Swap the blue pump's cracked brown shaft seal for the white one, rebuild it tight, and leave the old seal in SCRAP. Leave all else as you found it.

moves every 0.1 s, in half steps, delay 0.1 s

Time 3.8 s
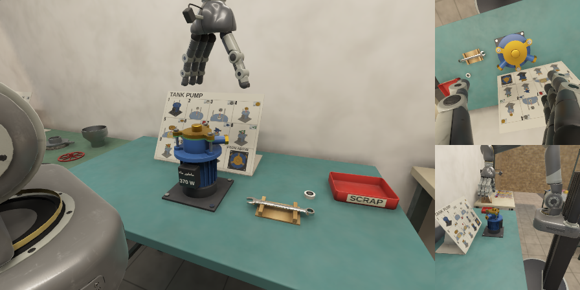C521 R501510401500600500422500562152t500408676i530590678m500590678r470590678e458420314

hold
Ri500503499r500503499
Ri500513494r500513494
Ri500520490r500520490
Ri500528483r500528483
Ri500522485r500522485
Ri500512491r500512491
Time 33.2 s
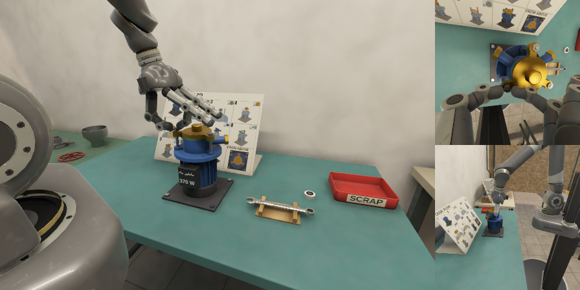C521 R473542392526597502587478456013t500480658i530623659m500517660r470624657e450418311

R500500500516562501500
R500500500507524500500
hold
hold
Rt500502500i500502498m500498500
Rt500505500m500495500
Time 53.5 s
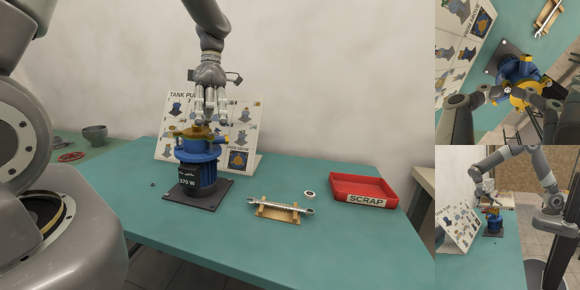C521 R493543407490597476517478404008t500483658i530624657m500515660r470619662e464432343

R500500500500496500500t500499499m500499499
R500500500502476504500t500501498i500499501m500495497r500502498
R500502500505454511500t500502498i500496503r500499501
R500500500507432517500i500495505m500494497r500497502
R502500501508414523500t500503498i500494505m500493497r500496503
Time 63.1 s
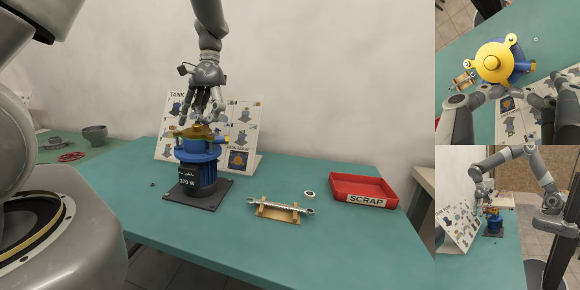C521 R492542408491597476431511572005t500483658i530595677m500512660r470595677e484435335

R502502501508406523500
R502502501509404526500
R502502501509404526500
R502502501508404523500
R502502501508406523500
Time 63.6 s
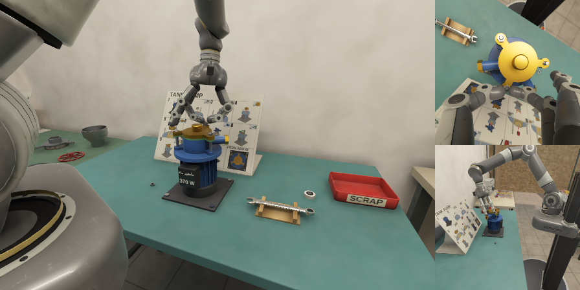C521 R492542407490597476402487487005t500484657i530595677m500512661r470595677e491438333

R500502500508412523500
R500502500505446513500
hold
R500502500500498500500
hold
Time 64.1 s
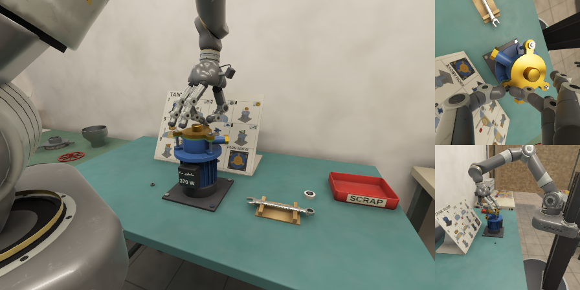C521 R493542407491597476424478439005t500484657i530595677m500513661r470595677e495439332

hold
Rt500504498m500492496
Rt500501500m500497499
R500502500500504500500t500499500m500501500
R500502500498506499500t500498500m500502500
R500502500496524495500t500496500m500504500
R499502502495546489500t500497500
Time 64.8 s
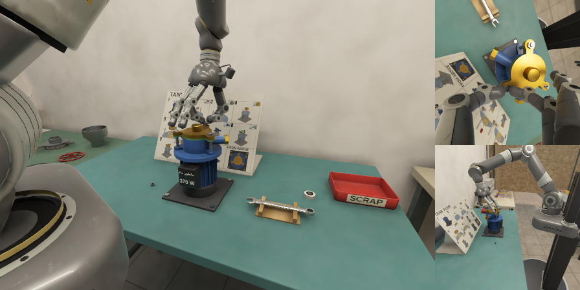C521 R493542407490597476419478446009t500482657i530595677m500515661r470595677e495439332

R499500502494570481500t500499500m500503500
R499500502492590477500i500504498m500503500r500504498e482492505
R499500502490598476500i500516491m500501499r500516491
R503500500490598476500i500519489r500517490
R500500500491598474500t500500501i500519488r500516490
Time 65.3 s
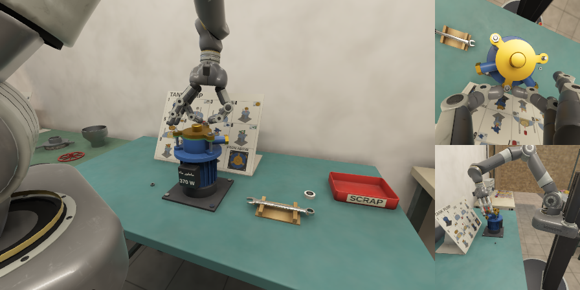C521 R493542408490597476402494517013t500481657i530604672m500518661r470604672e491438333

R500500500491598474500i500515489r500515489
R502500501490598476500i500511492r500512491
R502500501490598476500i500507494r500508493
R500500500490598476500
R500500500493596475500r500502498
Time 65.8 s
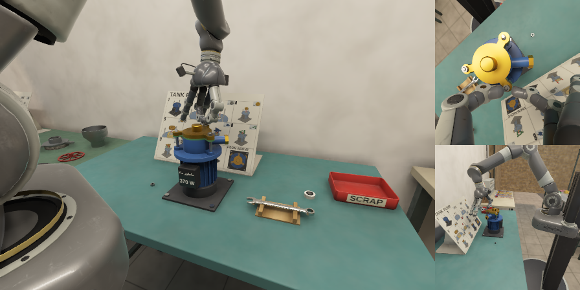C521 R493542408490596475469521593013t500481658i530623658m500517660r470621660e482435336

R503500500491596474500i500501499r500503497
R501498498490598476500r500503497
R500500500492598477500r500505496
R501500498491598474500e486496502
R501500498490598476500
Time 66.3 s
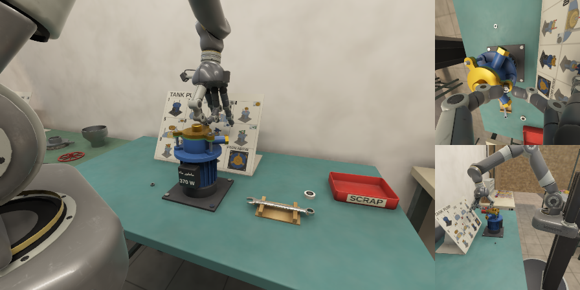C521 R493542408491597476554525580013t500481658i530624657m500517660r470621660e477434338

R501500498490598476500r500503497
R500498500491596474500
R500498500491598474500
R501500498490598476500r500503497
R501500498492590477500
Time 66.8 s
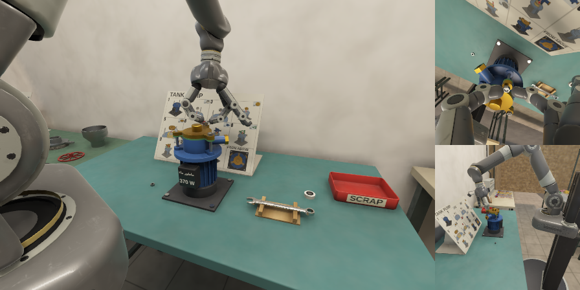C521 R493542407491597476600509498013t500481658i530624657m500517660r470622659e472433339

R498500499495554487500
R498500499498516496500
hold
hold
Rt500504500m500495500r500503497
Rt500505500
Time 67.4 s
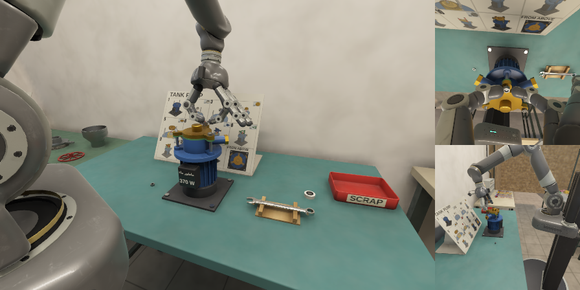C521 R493542407491596475594500465013t500481658i530624657m500517660r470622659e470433340

Rt500505500m500494500
R500500500502496501500t500499500m500494500r500503497
R501500498504478505500t500501499i500500501m500497498
R501502498505456511500t500502497i500495504m500495496r500500499
R500502500507430517500i500493506r500499501
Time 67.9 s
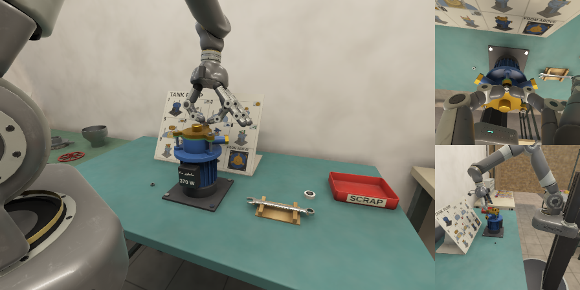C521 R493542407491597476596502472006t500483659i530625657m500513661r470621660e470432340

R500502503508410523500t500505498i500494505m500495498r500498501
R500500503509402526500i500499501r500499501
R500500500510402524500i500501500m500494498r500497502
R500502500510402524500t500506497i500499500m500494497r500493505
R500502500510402524500
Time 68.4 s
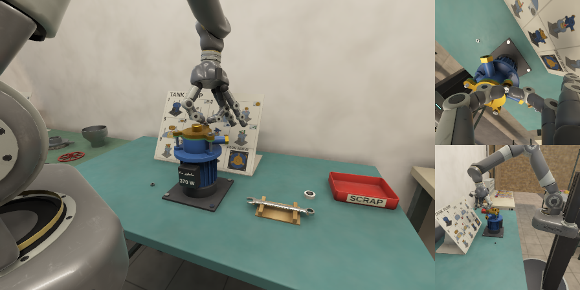C521 R493542408491597476582521553006t500483659i530615665m500512660r470618663e475433338

R500502500509402526500t500507496i500493505m500492496r500493505e527506492
R500502500508402523500i500492505r500492505
R502502501510404524500t500508496i500492505m500491496r500492505
R502500501509402526500t500507496i500493504
R502502501509402526500i500492504r500494503
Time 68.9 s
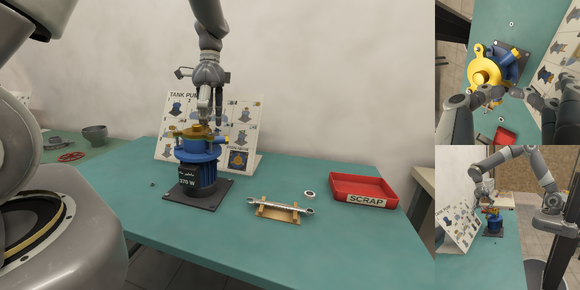C521 R493542408491597476488523597005t500483659i530606671m500512660r470605672e482434336

R502502501510402524500
R502502501510402524500i500494503r500496502
R502502501510402524500i500495502r500495502
R502502501509402526500e529512493
R502502501507402525500
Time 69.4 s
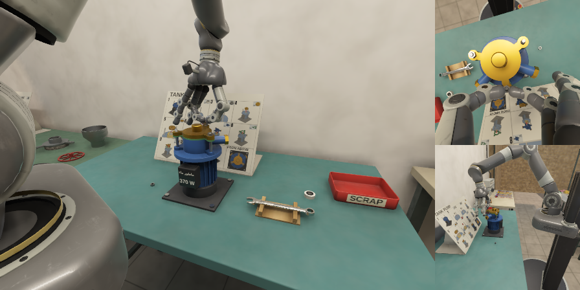C521 R492542407491597476410502544005t500483658i530596675m500512661r470598675e488436334

R502502501510402524500r500498501
R500504500510402524500
R500504500509402526500
R500502500508410523500
R500502500505446513500
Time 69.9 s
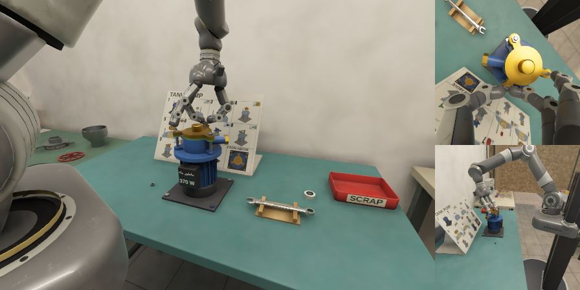C521 R493542407490597476414480453005t500484658i530595676m500513661r470595676e494439332

R500502500502482504500
hold
hold
R500500500
R500494500m500489493
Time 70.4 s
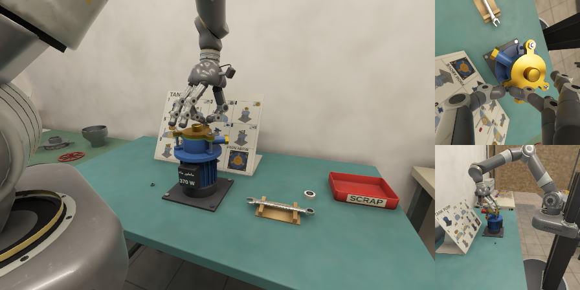C521 R493542407491597476424478439005t500484658i530595676m500513661r470595676e495439331

R500488500
R500484500
R500490500
R500496500
hold
